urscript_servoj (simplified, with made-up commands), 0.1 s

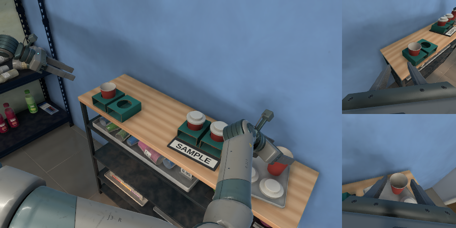R joints 58 67 -58 88 31 -59 -118, 758 -660 115, 69 -43 -58, -52 -85 0, 83. L joints 91 67 -104 122 52 -31 -140, 653 250 129, 66 -47 -59, -58 -82 0, 60. Torso joints 638. Base. Camera 51 -647 724, 67 40 -63, 55 -83 6
right: servoj([1.0104, 1.1609, -1.0105, 1.5340, 0.5483, -1.0281, -2.0537])
right: rq_move(90)
left: servoj([1.5942, 1.1762, -1.8095, 2.1290, 0.8990, -0.5408, -2.4376])
left: rq_move(135)
set_torso([0.638])
set_base([0.000, 0.000, 0.0000])

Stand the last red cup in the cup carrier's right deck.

right: servoj([0.9928, 1.1239, -1.0190, 1.4571, 0.5257, -0.9728, -2.0567])
